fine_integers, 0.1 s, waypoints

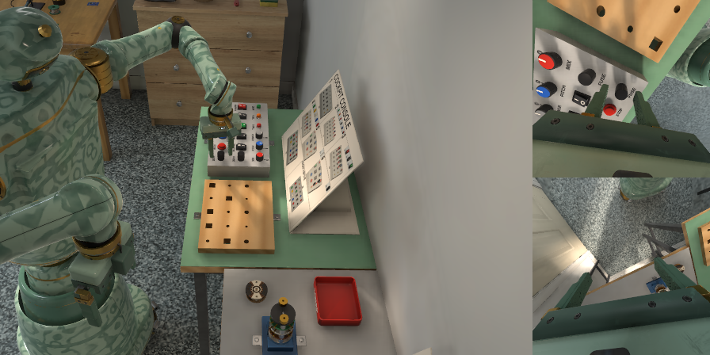R 425 -308 259, 0 0 -100, 0 100 0, 110. L 395 335 50, -1 1 -100, -87 -49 0, 45. Base. Camera 763 -707 969, -15 72 -68, 96 26 5
42454,-30817,25928,-11,-31405,-1,11000,39504,33452,5008,-27104,15787,190,4513,0,0,0

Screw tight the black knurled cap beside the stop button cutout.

42487,-30854,25942,-11,-31413,-3,11000,39597,33363,10008,-28019,14103,176,4512,-1,-45,-5
